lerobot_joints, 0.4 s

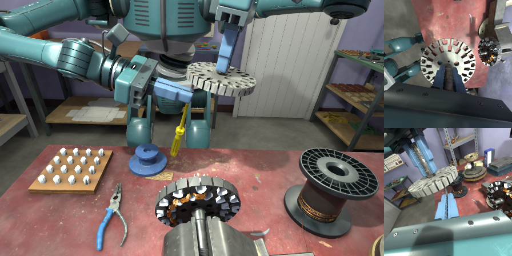R joints 72 36 -84 103 -51 23 -48, 454 74 262, 7 97 -25, 98 -11 -15, 3. L joints 98 42 -78 104 -76 99 -45, 434 144 320, -1 -14 -99, 94 -34 3, 17. Torso joints 390. Base. Camera 844 77 432, -85 3 -53, 0 100 4
{"right_j1.pos": 71.7, "right_j2.pos": 35.7, "right_j3.pos": -83.7, "right_j4.pos": 102.8, "right_j5.pos": -51.3, "right_j6.pos": 23.3, "right_j7.pos": -48.2, "right_grip.pos": 3, "left_j1.pos": 98.0, "left_j2.pos": 42.0, "left_j3.pos": -77.8, "left_j4.pos": 103.6, "left_j5.pos": -75.7, "left_j6.pos": 98.7, "left_j7.pos": -45.3, "left_grip.pos": 15, "t1.pos": 390.3, "forward.pos": 0.0, "left.pos": 0.0, "turn_left.pos": 0.0}

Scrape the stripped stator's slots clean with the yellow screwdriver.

{"right_j1.pos": 68.3, "right_j2.pos": 37.8, "right_j3.pos": -82.1, "right_j4.pos": 105.8, "right_j5.pos": -51.0, "right_j6.pos": 21.6, "right_j7.pos": -49.5, "right_grip.pos": 0, "left_j1.pos": 97.5, "left_j2.pos": 41.6, "left_j3.pos": -76.2, "left_j4.pos": 103.5, "left_j5.pos": -75.7, "left_j6.pos": 99.9, "left_j7.pos": -58.6, "left_grip.pos": 0, "t1.pos": 390.8, "forward.pos": 0.0, "left.pos": 0.1, "turn_left.pos": 0.0}
